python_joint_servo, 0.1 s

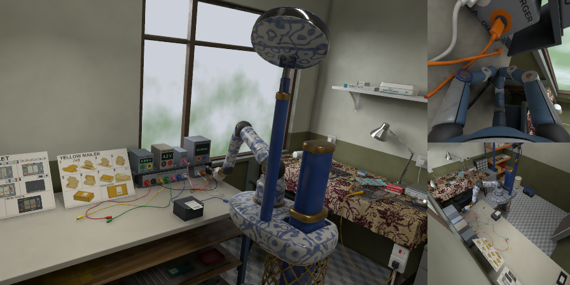R joints 14 64 -1 96 5 -38 59, 713 -177 18, 81 -26 -53, -1 -91 42, 8, tips 0 -13 146, 8 5 144, -11 8 146. Torso joints 528. Base. Camera -876 1141 818, 75 -61 -26, -61 -79 9
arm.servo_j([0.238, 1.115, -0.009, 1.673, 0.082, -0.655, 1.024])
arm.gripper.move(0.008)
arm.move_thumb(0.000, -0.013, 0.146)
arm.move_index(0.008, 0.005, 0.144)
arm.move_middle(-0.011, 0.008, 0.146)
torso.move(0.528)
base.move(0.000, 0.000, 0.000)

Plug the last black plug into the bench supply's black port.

arm.servo_j([0.244, 1.142, -0.005, 1.689, 0.071, -0.760, 1.033])
arm.gripper.move(0.007)
arm.move_thumb(0.000, -0.012, 0.145)
arm.move_index(0.010, 0.006, 0.145)
arm.move_middle(-0.009, 0.005, 0.145)
